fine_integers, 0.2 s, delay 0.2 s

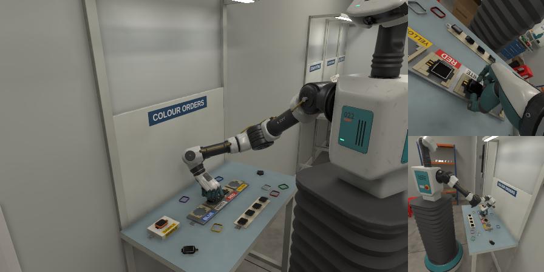R 244 -513 24, 0 0 -100, -50 87 0, 20, tips 17 22 107, 17 69 108, 6 45 63, -10 42 56, -22 42 51. Base. Camera 675 447 694, -36 -87 -33, -92 40 -4
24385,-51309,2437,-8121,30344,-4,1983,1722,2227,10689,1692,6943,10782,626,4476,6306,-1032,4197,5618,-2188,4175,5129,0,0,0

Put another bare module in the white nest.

24566,-51414,1518,-8117,30336,10,458,1701,2891,10454,1821,6126,10485,628,4483,6305,-1052,4217,5599,-2146,4176,5118,-19,-8,1
